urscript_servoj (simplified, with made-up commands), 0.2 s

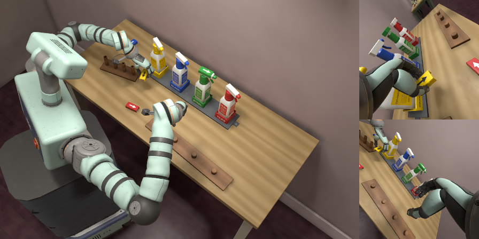R joints 78 101 -31 124 132 -86 48, 429 -258 307, 0 0 -100, 87 50 0, 40, tips 12 13 105, 20 65 106, 6 66 105. L joints 56 58 -34 124 92 -89 48, 476 128 112, 0 0 -100, -70 72 0, 23, tips 13 -21 104, 20 -56 105, 6 -56 105. Torso joints 181. Base. Camera 97 -831 1385, 27 45 -85, 86 -50 0
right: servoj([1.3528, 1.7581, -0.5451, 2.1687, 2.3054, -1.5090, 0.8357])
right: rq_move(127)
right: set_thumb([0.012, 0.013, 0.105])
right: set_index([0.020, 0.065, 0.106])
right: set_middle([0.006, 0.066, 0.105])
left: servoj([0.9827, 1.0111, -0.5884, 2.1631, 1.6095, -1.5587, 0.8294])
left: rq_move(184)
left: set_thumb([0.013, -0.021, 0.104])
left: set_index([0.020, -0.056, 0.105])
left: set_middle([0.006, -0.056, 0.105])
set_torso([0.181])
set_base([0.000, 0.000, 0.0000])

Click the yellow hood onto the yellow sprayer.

right: servoj([1.3540, 1.7589, -0.5443, 2.1684, 2.3073, -1.5100, 0.8358])
right: set_thumb([0.013, 0.012, 0.105])
left: servoj([1.1175, 1.0565, -0.6028, 2.1543, 1.6711, -1.6535, 1.0571])
left: rq_move(230)
left: set_thumb([0.014, -0.032, 0.101])
left: set_index([0.019, -0.050, 0.104])
left: set_middle([0.006, -0.051, 0.103])
set_base([0.000, 0.000, 0.0001])
